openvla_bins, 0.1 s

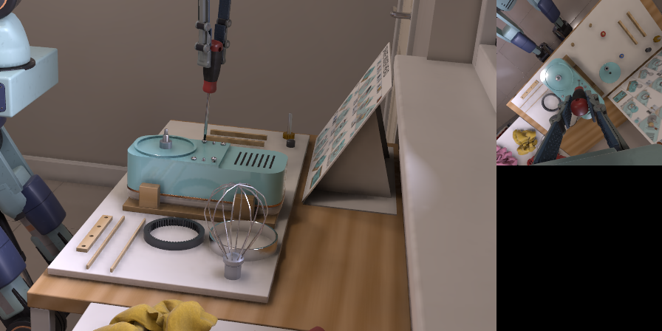R -68 -211 1511, -7 93 36, 62 -24 75, 31. Base. Camera 1366, 6 -93 -35

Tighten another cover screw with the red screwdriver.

128 127 128 127 146 135 40 128 128 128
